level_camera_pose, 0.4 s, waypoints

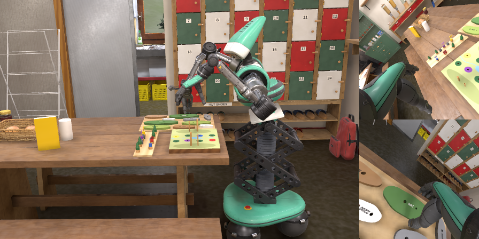R 16 632 2326, -1 100 0, 2 0 100, 79, tips 15 0 124, 21 94 126, 4 94 125, -12 94 122, -27 92 108. L 41 408 1639, 1 100 0, 99 -1 -14, 96, tips 15 12 123, 21 -106 124, 4 -106 125, -13 -107 122, -28 -104 102. Base. Camera 693, -1 29 96, 100 3 0
R504658831499600500502500600079t500500500i500500500m500500500r500500500l500500500 L510602660501600500599499486096t500500500i500500500m500500500r500500500l500500500 B500500500

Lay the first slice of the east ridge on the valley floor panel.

R504667831501600499502501600079t500501500l500503499
